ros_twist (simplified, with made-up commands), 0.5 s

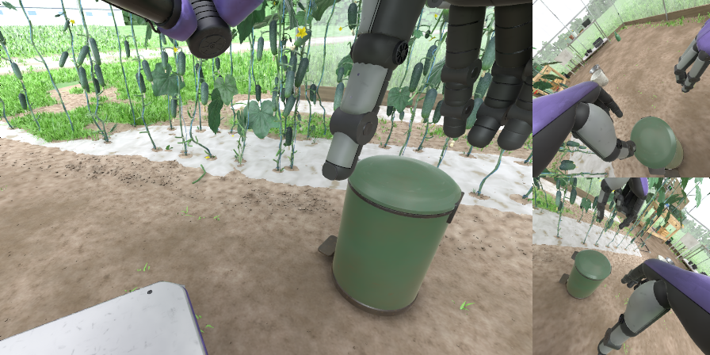R 584 -37 581, 0 0 -100, 100 0 0, 168, tips 26 -19 216, 37 182 218, 7 183 219, -22 184 213, -49 181 180. L 844 161 672, 0 0 -100, -64 77 0, 51, tips 26 -28 217, 26 -135 219, 11 -76 130, -17 -71 116, -37 -69 104. Camera 318 -197 688, 41 76 -51, 88 -48 0

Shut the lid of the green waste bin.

finished: true
